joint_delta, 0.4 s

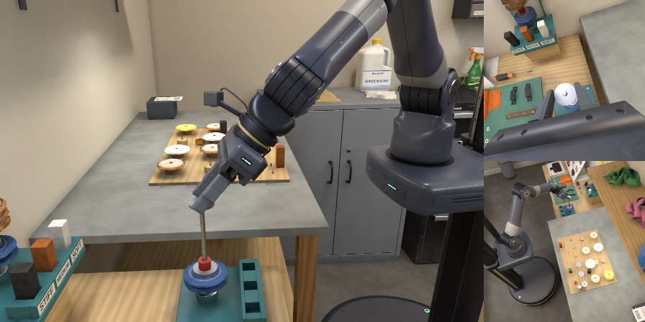R joints -36 48 70 -44 37 -111, 638 301 1028, 64 -5 -76, -6 -100 1, 40. Torso joints 566. Base. Camera 653 862 1302, -14 -92 -36, -99 15 -2

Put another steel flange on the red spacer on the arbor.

R501516508477482527491 B500500500
